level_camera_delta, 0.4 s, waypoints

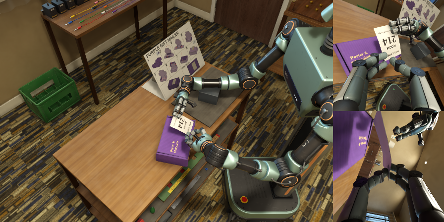R 47 1019 822, -28 -3 -96, 44 -89 -10, 0, tips 0 -7 145, 12 7 146, -12 5 146. L 116 1016 711, -31 53 79, 73 -40 56, 4, tips 0 11 145, 12 -10 147, -12 -10 146. Base. Camera 2010, 0 77 64, 100 0 0

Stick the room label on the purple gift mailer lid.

R498501502500500500500t500509496i500494498m500491496 L500500500500500500501t500500501i500500500m500500500 B500500500
